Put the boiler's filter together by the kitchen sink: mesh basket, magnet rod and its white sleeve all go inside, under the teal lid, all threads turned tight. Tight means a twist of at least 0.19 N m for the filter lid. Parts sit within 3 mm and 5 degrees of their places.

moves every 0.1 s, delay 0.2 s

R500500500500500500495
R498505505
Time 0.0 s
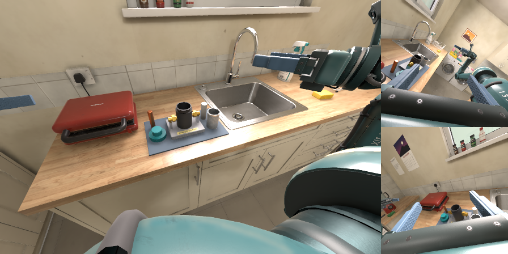C542 R537524336424506565565514575110e591594291 L421533301588507546545464419110e387592239

R494513513500500500491
R490522522
R487528528500500500491
R486532532
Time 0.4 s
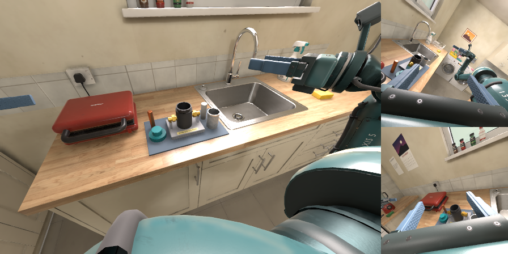C542 R534529342424506565565514575096e588598289 L421533301588507546545464419110e387592239

R486533533500500500493
R487534532496502495500
R489534530489505489494
R491533527485507485500
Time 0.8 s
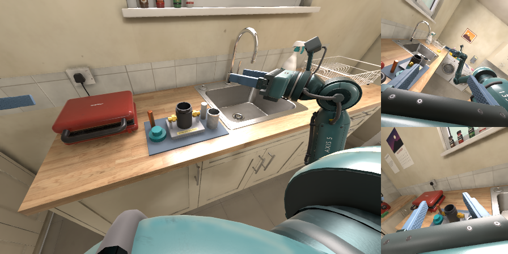C542 R528543356425510565566514574080e582603285 L421533301588507546545464419110e387592239

R493531525484508483500e514476526
R493530525484508482500
R494530525483508482500
R495530523483508483500
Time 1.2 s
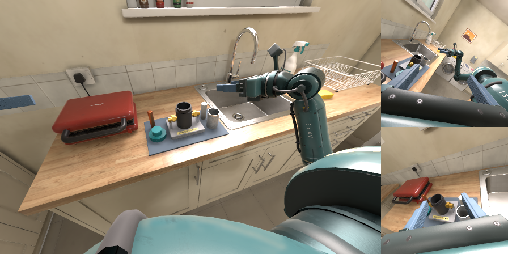C542 R524557367437541566576513564074e588594296 L421533301588507546546464419110e387592239

R495530522484508483500
R496531520484508483500
R497533518484508483500e479486527
R498531512487506486500
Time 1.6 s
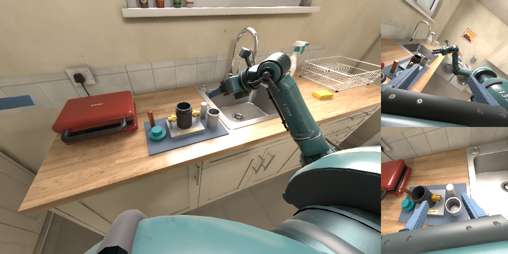C542 R521570377459571558585507552074e586583309 L421533301588507546546464419110e387592239

R499527506491504491500
R501518502496502495500
R501508501
R500502500
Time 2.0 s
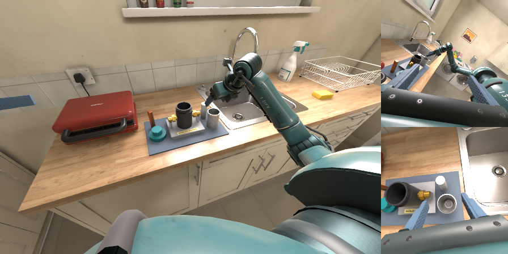C542 R520582380475583549589500546074e580581314 L421533301588507546545464419110e387592239

hold
hold
R499505500
R498515500
R498521500499499500500
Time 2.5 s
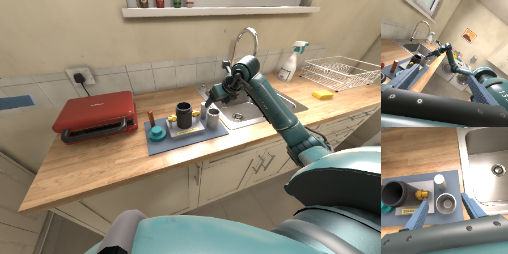C542 R520582380475583549589500546074e580582313 L421533301588507546545464419110e387592239

R500522500
R500517500
R500510500
R500504500
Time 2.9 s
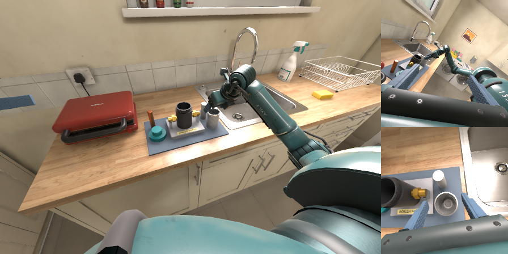C542 R520591380474584548589500546074e582585310 L421533301588507546545464419110e387592239

R500502500
hold
hold
R500500500500500500470
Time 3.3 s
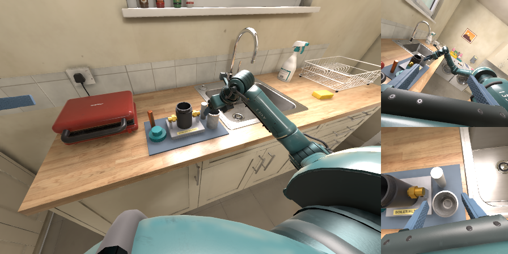C542 R520593380474584548589500546074e582585310 L421533301588507546545464419110e387592239

hold
hold
hold
hold
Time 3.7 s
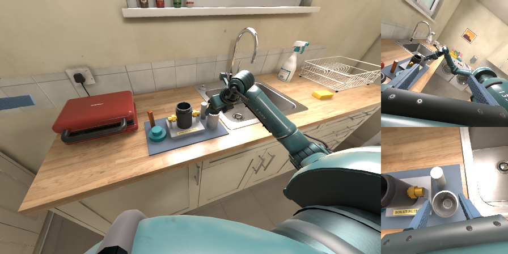C542 R520593380474584548589500546056e582585310 L421533301588507546545464419110e387592239

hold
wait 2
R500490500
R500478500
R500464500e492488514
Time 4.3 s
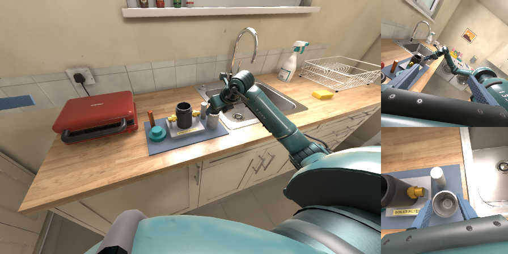C542 R520592380474584548589500546055e582584310 L421533301588507546545464419110e387592239

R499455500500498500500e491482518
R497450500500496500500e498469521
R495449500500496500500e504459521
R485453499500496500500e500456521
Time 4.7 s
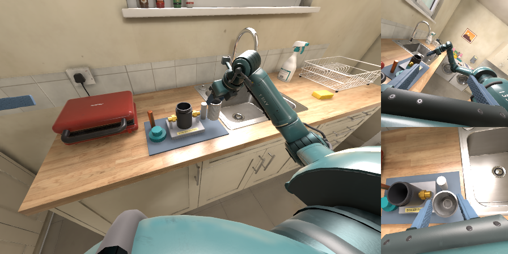C542 R519574380473584548587500549055e579576318 L421533301588507546545464419110e387592239

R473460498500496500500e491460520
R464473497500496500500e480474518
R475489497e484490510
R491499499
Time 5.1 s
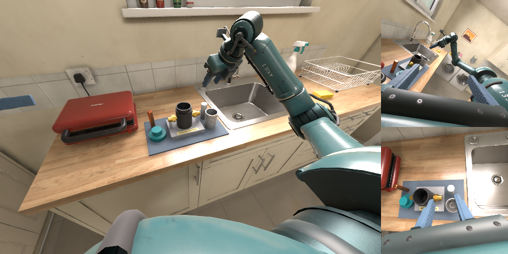C542 R509556379471584546584500554044e575560327 L421533301588507546545464419110e387592239

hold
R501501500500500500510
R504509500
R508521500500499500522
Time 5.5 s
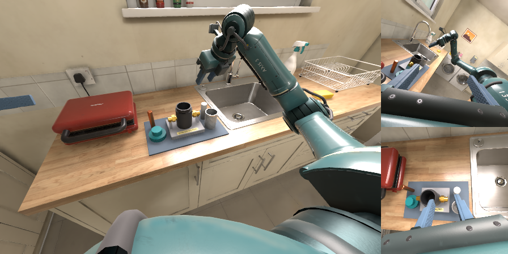C542 R507556379470584546584500555048e574559327 L421533301588507546545464419110e387592239

R513533501500497500500
R516541502500496501511
R517545502500497501500
R515545501500497501500
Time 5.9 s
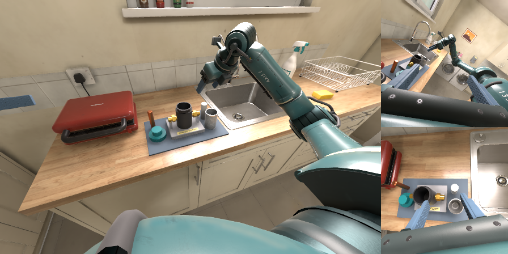C542 R512569380469584545582500557074e582565321 L421533301588507546545464419110e387592239

R511538500500497500500
R506529500500498500500
R502517500
hold
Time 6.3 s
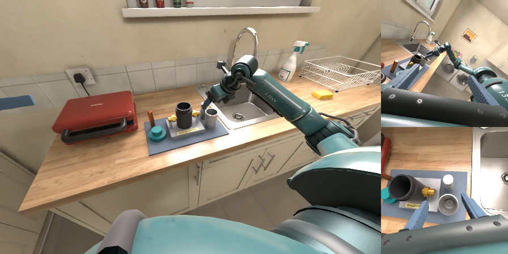C542 R516585380466583544580501560074e590570314 L421533301588507546545464419110e387592239

hold
hold
R501508500
R502516500501499500500
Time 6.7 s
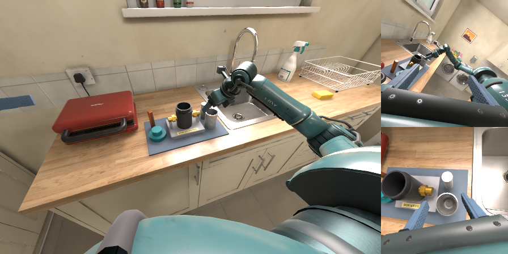C542 R517587380466583544580500560074e590570313 L421533301588507546545464419110e387592239

R502515500
R501509500
hold
hold
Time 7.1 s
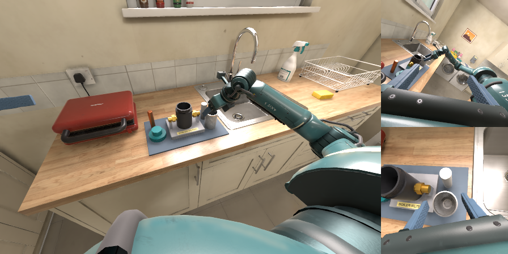C542 R517592380466583544579500561074e592572311 L421533301588507546545464419110e387592239

hold
R500500500500500500470
hold
hold
hold
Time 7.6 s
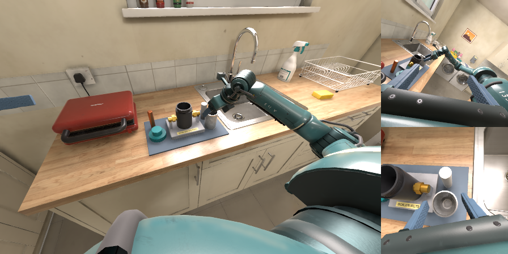C542 R517593380466583544579500561068e592572311 L421533301588507546545464419110e387592239

hold
hold
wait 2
R500491500
R500479500
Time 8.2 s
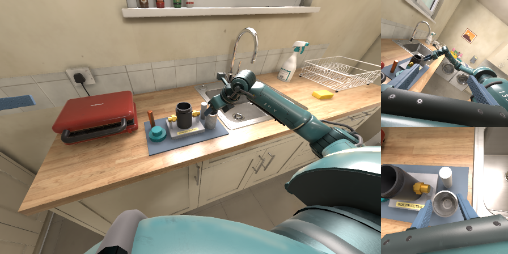C542 R517593380466583544579500561055e592572311 L421533301588507546545464419110e387592239

R499466500
R499457500
R499451500
R496450500
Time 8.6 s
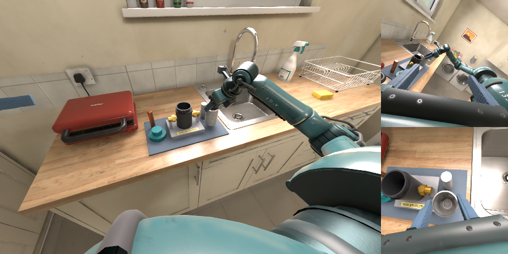C542 R517582380466583544579500561055e590568315 L421533301588507546545464419110e387592239

R487452499500499500500
R477458498
R465470497500499500500
R455483497
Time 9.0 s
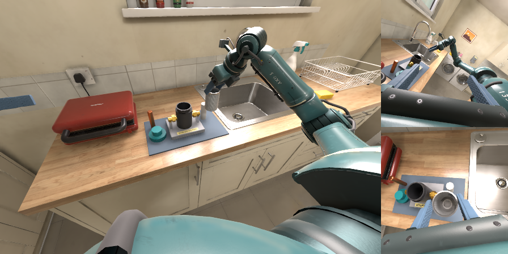C542 R513561379466583543578500562055e581560324 L421533301588507546545464419110e387592239

R451494497501499500500
R453501496e462501511
R465509497500499500500
R478514498
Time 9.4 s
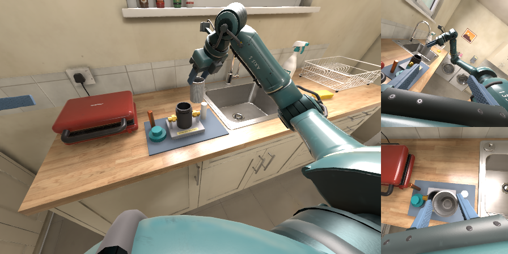C542 R495555378466583543578499563055e564558331 L421533301588507546545464419110e387592239

R491511499
hold
hold
hold
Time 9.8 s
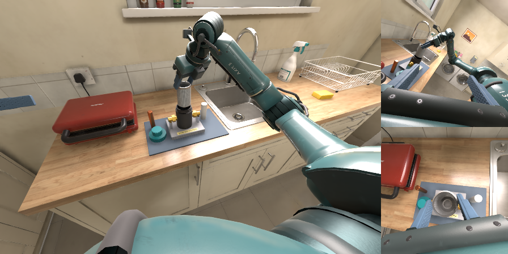C542 R486559377465583543577500563055e561560331 L421533301588507546545464419110e387592239

R502503498505500504500
R503507495509500507500
R503507495506500505500
R501505498
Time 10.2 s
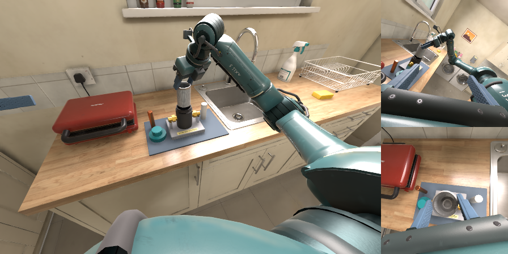C542 R487560376462580547577499563055e565564329 L421533301588507546545464419110e387592239

R501503498
R502502497
R502502499499500499500
R500504501498500498500
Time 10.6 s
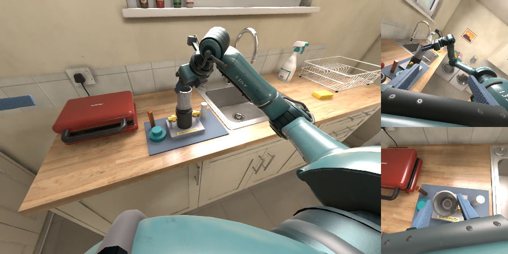C542 R488562375460577550577499563055e567565328 L421533301588507546545464419110e387592239

R497505504495500495500
R495508506493500494500
R497514505
R499520502
